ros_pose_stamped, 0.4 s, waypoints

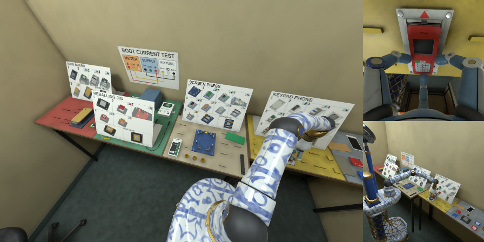R 501 -364 26, -15 4 -99, -47 -88 4, 46, tips 0 -35 136, 28 17 134, -22 13 131. Base. Camera 14 171 727, 62 17 -77, 27 -96 0
pose: {position: {x: 0.5015, y: -0.3636, z: 0.0255}, orientation: {x: -0.967, y: 0.244, z: 0.078, w: 0.001}}
gripper: {position: 0.0465}
thumb: {thumb_x: 0.0000, thumb_y: -0.0347, thumb_z: 0.1357}
index: {index_x: 0.0279, index_y: 0.0174, index_z: 0.1340}
middle: {middle_x: -0.0224, middle_y: 0.0133, middle_z: 0.1310}
base: {forward: 0.0000, left: 0.0000, turn_left: 0.000}

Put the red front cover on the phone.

pose: {position: {x: 0.5015, y: -0.3636, z: 0.0256}, orientation: {x: -0.967, y: 0.244, z: 0.078, w: 0.001}}
gripper: {position: 0.0520}
thumb: {thumb_x: 0.0000, thumb_y: -0.0377, thumb_z: 0.1389}
index: {index_x: 0.0309, index_y: 0.0188, index_z: 0.1382}
middle: {middle_x: -0.0255, middle_y: 0.0153, middle_z: 0.1310}
base: {forward: 0.0000, left: 0.0001, turn_left: 0.000}
